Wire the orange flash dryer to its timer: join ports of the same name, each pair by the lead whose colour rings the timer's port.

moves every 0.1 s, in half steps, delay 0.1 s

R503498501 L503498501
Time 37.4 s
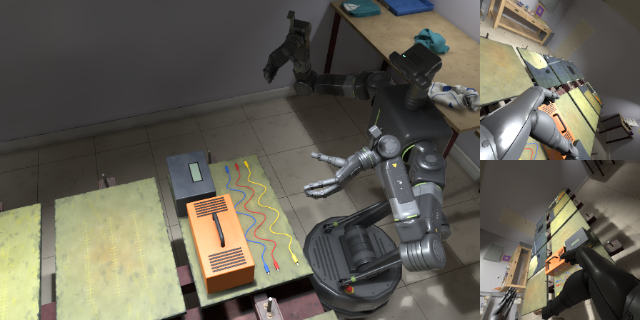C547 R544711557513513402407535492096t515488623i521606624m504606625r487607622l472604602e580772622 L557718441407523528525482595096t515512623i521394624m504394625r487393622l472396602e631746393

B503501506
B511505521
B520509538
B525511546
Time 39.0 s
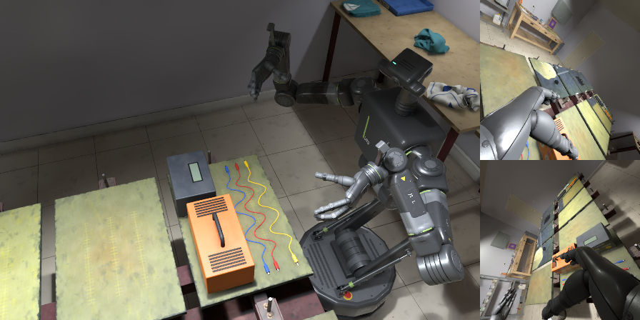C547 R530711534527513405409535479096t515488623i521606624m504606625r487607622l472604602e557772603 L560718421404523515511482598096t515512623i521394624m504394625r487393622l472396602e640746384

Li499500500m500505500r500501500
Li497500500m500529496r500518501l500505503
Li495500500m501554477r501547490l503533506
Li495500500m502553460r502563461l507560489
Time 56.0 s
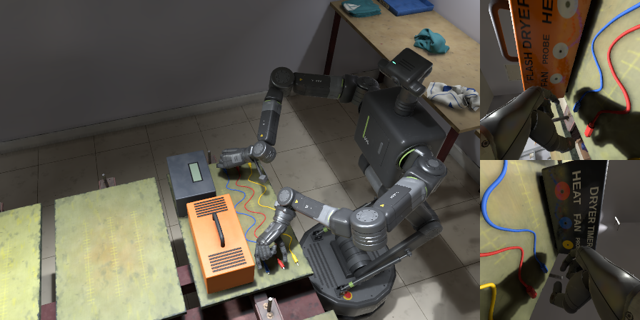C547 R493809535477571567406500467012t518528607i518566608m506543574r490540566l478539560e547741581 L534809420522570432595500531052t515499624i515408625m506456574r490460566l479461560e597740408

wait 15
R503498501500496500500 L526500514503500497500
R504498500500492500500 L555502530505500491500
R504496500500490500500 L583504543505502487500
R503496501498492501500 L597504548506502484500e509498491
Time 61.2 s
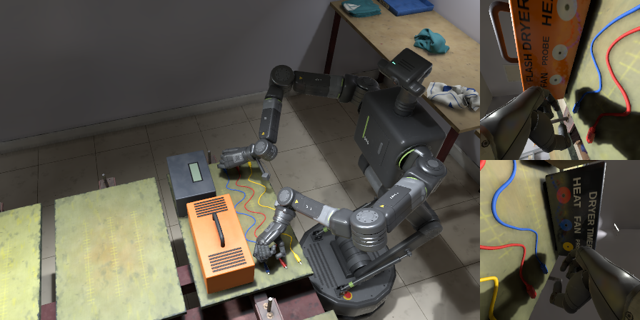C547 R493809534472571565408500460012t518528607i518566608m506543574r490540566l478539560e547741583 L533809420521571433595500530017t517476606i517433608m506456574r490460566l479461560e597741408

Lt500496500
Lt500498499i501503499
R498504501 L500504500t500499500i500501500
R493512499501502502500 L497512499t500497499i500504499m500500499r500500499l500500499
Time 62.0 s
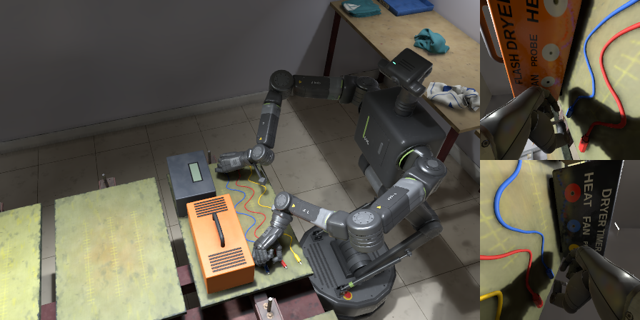C547 R490816534473571565408500462012t518528607i518566608m506543574r490540566l478539560e547745581 L531816419522571433595500531012t517472606i517434607m506456574r490459566l479461560e595744410

R500530500 L500530500
R501516502 L501516502e494506507
R503506501 L503506501501498502500
hold
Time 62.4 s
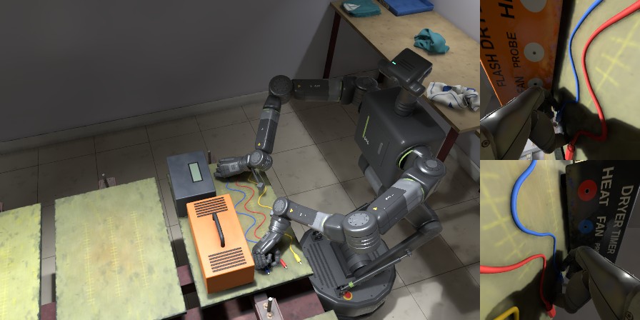C547 R490821533473570565408500462012t517528606i518566608m506543574r490540566l478539560e547749579 L531821419522571433595500531012t517472606i518434607m506456574r490460567l479461560e594748411

L501502502500500500500
Lt501501501
Li500500501
Rt501503500i500497500 Lt501498501i500502501
R501504502t500505500i500495500 L503502501t501495500i501504500
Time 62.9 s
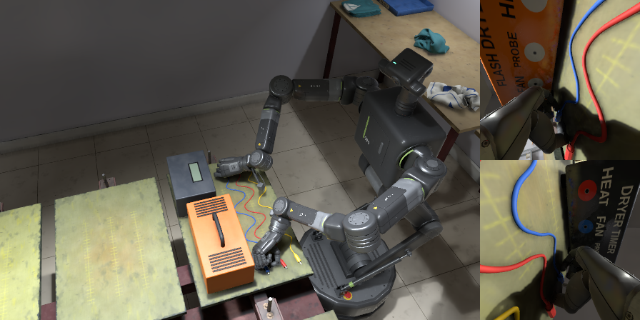C547 R490821533473571565408499462012t517528606i518566608m506543574r490540566l478539560e547749578 L530821419522571433595501532012t517472606i517434608m506456574r490460567l479461560e594748411

Li501505500
R502504504i501495500 L504504498t501496500i501505500
R504506505i501495500 Li500505500
Ri501495500 Li500505500
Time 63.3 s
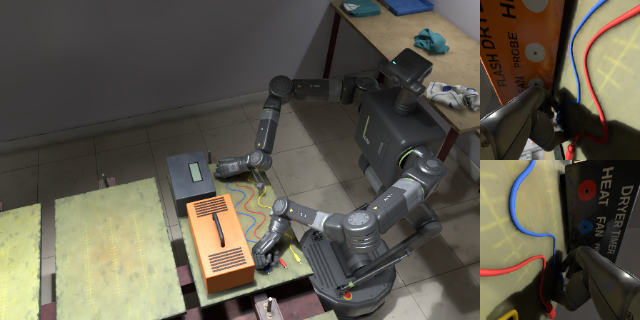C547 R489821533472571565408499462005t517533606i518563608m506543574r490540566l478539560e547750578 L530821419521571433595501532005t517467606i518438608m506456574r490460567l479461560e594748411

Rt501502500i501495500 Lt500499500i500505500
Ri501495500 Lt500498500i500505500
Rt501503500i501495500 Lt500497500i500505500
Ri500495500 Lt501500500i500501500
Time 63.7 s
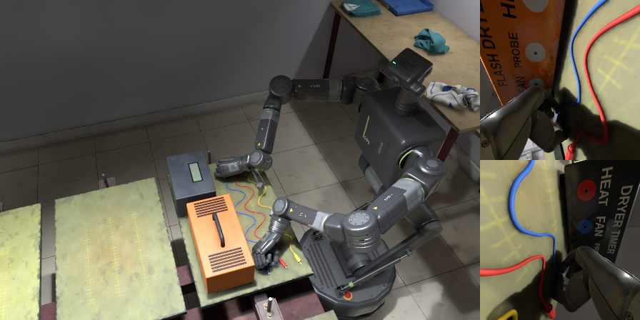C547 R489821533472571565408499462003t517534606i518560608m506543574r490540566l478539560e547750579 L530821419521571433595501532002t517466606i518440608m506456574r490460567l479461560e594748411

R506506504t500499499i500498499 Lt501498498i501504498m500500499r500500499l500500499
Rt501503498i501495497m500500498r500500498l501500498 Lt501495497i501507496m500500497r500500497l500500498
Rt501506496i502492495m500500497r500500497l501500497 Lt501492496i502509495l500500497
Rt501508496i502491496m500500497 Lt501493497m500500497r500500497
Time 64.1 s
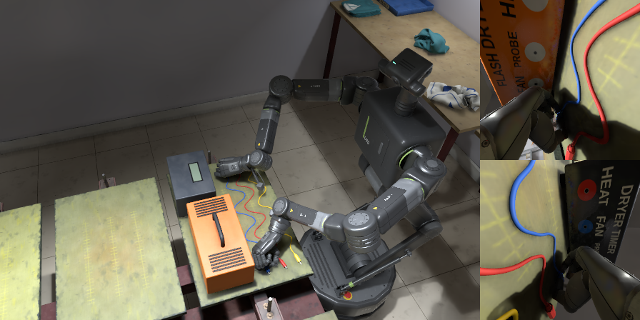C547 R489821534472571565408499462002t517535606i518559607m506543573r490540565l479539559e547750579 L530821419522571433595501532002t518465605i518441607m506456573r490460565l479461558e594748411

Rm500500497r500500497l501500497 Lt501492497i502509496m500500497r500500497l501500497
R503506503m500500497r500500497 L504506500m500500497r500500497
Ri501491496m500500497l501500498 Lm500500497r500500497l501499498
Rm500500497r500500497l500500498 Lm500500497r500500497l500500498
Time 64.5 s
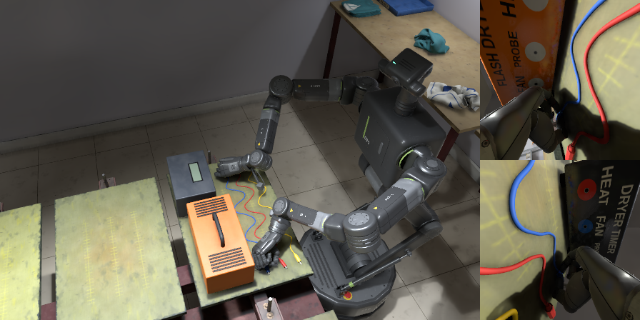C547 R489821534472571565408499462001t518535605i519559607m506544569r490540562l479539556e547750579 L530821419521571433595501532001t518465606i519441607m506456569r490460561l479461555e594748411

hold
Rm500500497r500501497l500500498 L505506502m500500497r500499497l500500498
hold
Rm500500497r500501498l500501498 Lm500500497
Li501510496m500499498r499499499l500499499
hold
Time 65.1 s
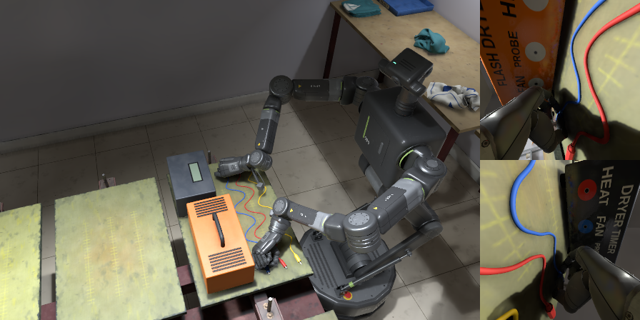C547 R489821534472571565408499462002t517535605i518559607m506544564r490541558l479540552e547750579 L530821419521571433595501532001t518465606i519441607m506456564r491459557l479460552e594748411

Rt502512494i503487493m500501499r499501499l500501499 Lt501488494i502514493r499499499e505518496
Rt502515492i503485491 Lt502485492i503516491r500499499l500499499e514542487
Ri502484491r500501499l500501499 Lt502484491i503517490e521562484
Rr500502499 Lr500499499e523572487
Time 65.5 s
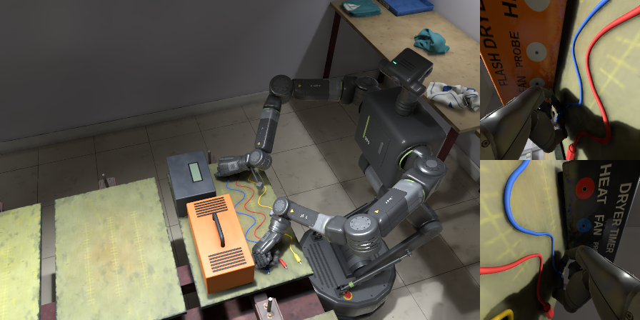C547 R489821534472571565407498462001t517536605i521559607m506544563r490541557l478541551e547749579 L530821419521571433595501532001t517464606i520441608m506455563r490458556l478459551e595751410

Rm500501500 Le523570492
Le524570496
Le524570500
L504506498e524570505
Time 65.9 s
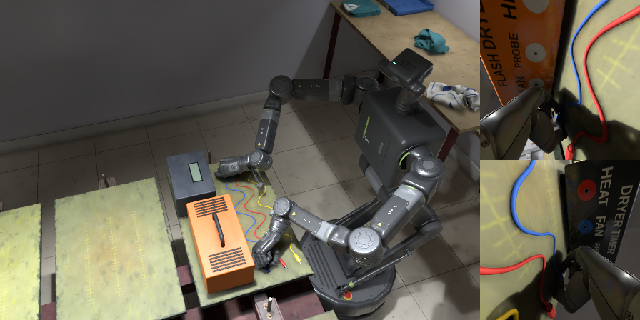C547 R489821533472571565408499462002t517535606i519559607m506545563r490543556l478541551e547750579 L530821419521571433595501532002t517465606i518441608m506455563r490458556l478459551e600765408

Le522568510
Le522568514
Le522568521
Le522566525
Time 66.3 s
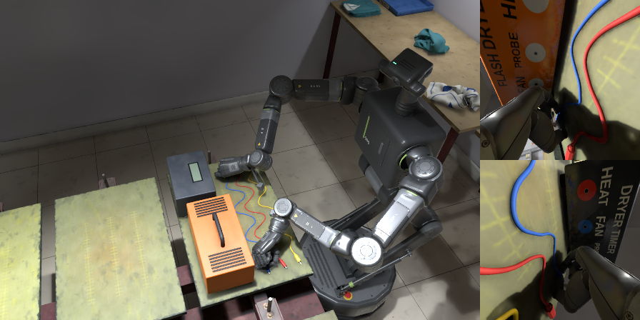C547 R489821533472571565408499462002t517535606i519559607m506545563r490543556l478541551e547750579 L530821419521571433595501532002t517465606i518441608m506455563r490458556l478459551e604778410

Le521564528
Le521564532
Le519564537
Le519560542
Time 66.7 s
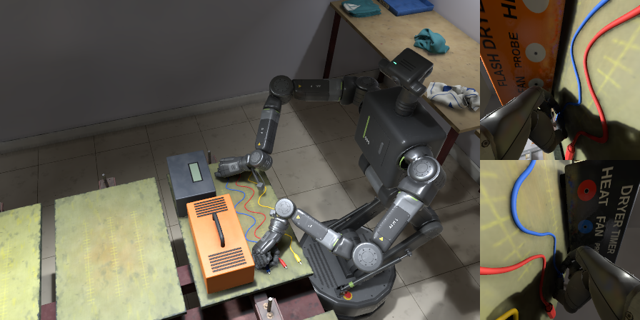C547 R489821533472571565408499462002t517535606i519559607m506545563r490543556l478541551e547750579 L530821419521571433595501531002t517465606i518441608m506455563r490458556l478459551e609793417

Le518558549
Le518556553
R504504505t503516491 L504504498e514548551
R503498503 L504498498e509532535
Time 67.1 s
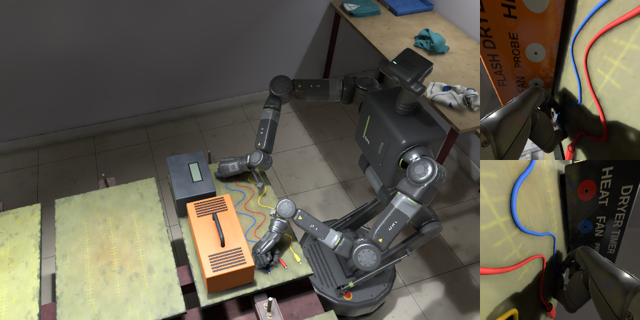C547 R489821533472571565408499462002t517535606i519559607m506545563r490543556l478541551e547750579 L530821419521571433595501531002t517465606i518441608m506455563r490458556l478459551e611802424

R503488503502498499500 L504488498499502498500e505514515
R504474498502492499500 L503474501499510498500
R503458492500484500500t502513493i502487493m500500499l500501500 L502458505500518500500t503487492i503514492m500499499l500499500
R504450485499474498500t501508496i501491496r500501499 L501450508500528500500t502491495i502510495r500499499
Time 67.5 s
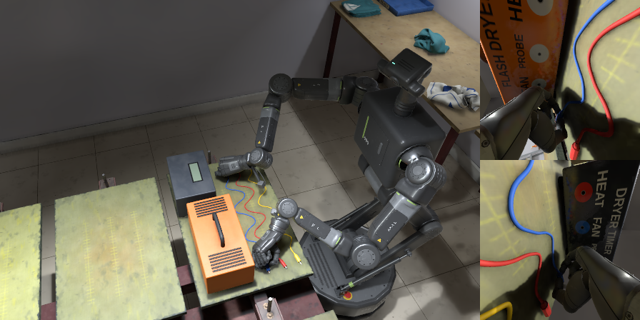C547 R489818533470570565409500458002t518535606i519559608m506545563r490543556l478541551e547748580 L530818419519571432596500527002t517465606i518441608m506455563r490458556l478459551e613806428

R505448482499468498500t501507496i501493496 L500450509500534500500t502493496i502508496
R503454481499466498500 L498454510500536500500r500499500
R501462482499466498500e507468530 L498462510502538499500
R501472482499464498500 L498472510502538499500
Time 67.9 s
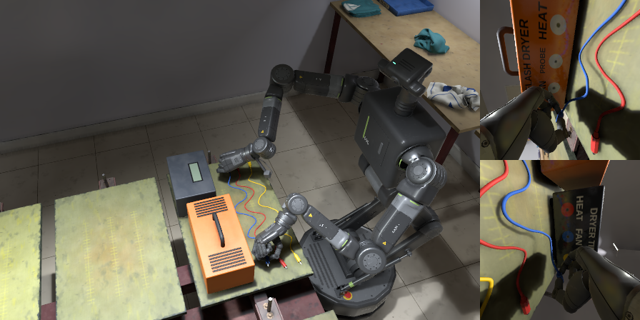C547 R489808529456571555422501437002t518535606i518558608m506545562r490544555l478542551e548740587 L529808421501571430600500500002t518465606i519442608m506454562r490457556l478458551e616803421

R503482483499464498500 L500482509502538499500
R503488483499464498500 L500488509502538499500
R502490486499464498500 L499490507502540499500
R502490486499464498500 L499492507502540499500
